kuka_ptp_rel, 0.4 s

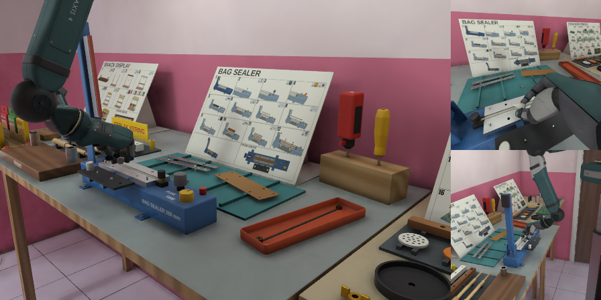R joints 48 90 116 -77 55, 351 -272 892, 64 2 -77, 1 -100 -2, 4, tips 15 33 125, 16 59 125, 6 44 67. Torso joints 934. Base. Camera -499 -459 1138, 96 -5 -26, -6 -100 -1

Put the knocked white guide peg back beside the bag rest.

PTP_REL {A1 0.11, A2 -5.52, A3 2.78, A4 7.99, A5 -10.58}
GRIP(0.0)
